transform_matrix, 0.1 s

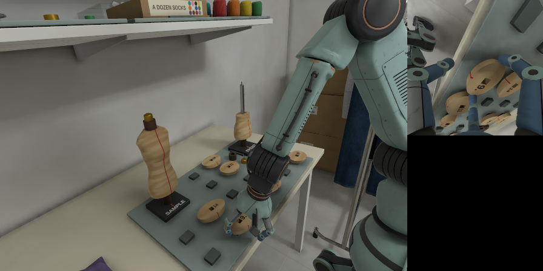R 244 294 50, 26 3 -96, 95 14 27, 90, tips 0 -49 147, 50 24 147, -50 22 147. Base. Camera -63 650 569, 72 -55 -41, -64 -76 -10
matrix: -0.138 0.955 0.264 0.244 0.990 0.135 0.029 0.294 -0.008 0.265 -0.964 0.050; gripper: 0.090; thumb: 0.000 -0.049 0.147; index: 0.050 0.024 0.147; middle: -0.050 0.022 0.147
base: 0.000 0.000 0.000

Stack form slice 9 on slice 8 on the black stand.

matrix: -0.138 0.955 0.263 0.244 0.990 0.136 0.028 0.294 -0.009 0.265 -0.964 0.057; gripper: 0.075; thumb: 0.000 -0.050 0.147; index: 0.037 0.021 0.147; middle: -0.037 0.020 0.146
